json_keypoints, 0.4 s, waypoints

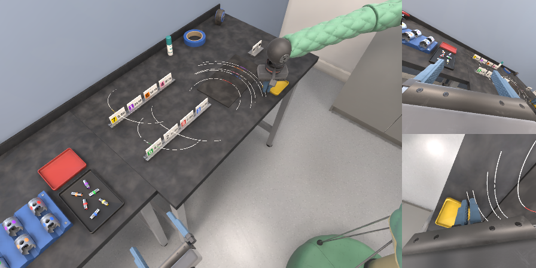R 516 -624 28, 2 -9 -100, 99 17 0, 6. L 817 48 160, 74 -67 -7, -63 -72 29, 110. Camera 675 193 826, 9 -56 -82, -99 -14 -1
{"right": {"points": [514.3, -612.8, 147.9, 503.4, -625.8, 28.4, 529.4, -621.2, 28.4]}, "left": {"points": [729.1, 129.1, 169.2, 776.4, 1.5, 179.5, 858.3, 95.1, 141.5]}}

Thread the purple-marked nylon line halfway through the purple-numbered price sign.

{"right": {"points": [514.1, -617.5, 133.4, 500.5, -621.5, 13.4, 528.4, -617.6, 13.4]}, "left": {"points": [728.7, 128.9, 169.2, 776.2, 1.3, 179.6, 858.0, 94.9, 141.6]}}
